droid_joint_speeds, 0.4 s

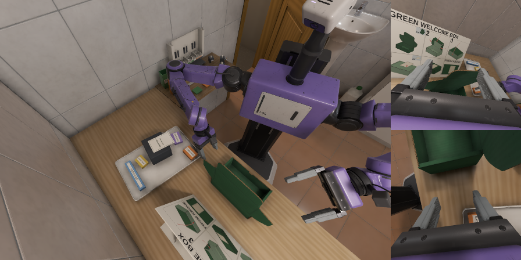R joints 61 84 123 136 73 88 -45, 384 -216 100, 13 36 -92, 94 -34 0, 69. L joints 169 48 28 121 -8 -15 169, 521 98 350, 60 -71 -36, -61 -70 37, 94. Torso joints 659. Base. Camera 740 -88 844, -49 -27 -83, -46 89 -2

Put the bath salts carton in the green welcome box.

[-0.01, 0.45, -0.22, -0.29, 0.45, -0.27, -0.70, 0.30, 0.00, 0.00, 0.00, 0.00, 0.00, 0.00, 0.00, 0.00, 0.000, 0.000, 0.000, 0.000]
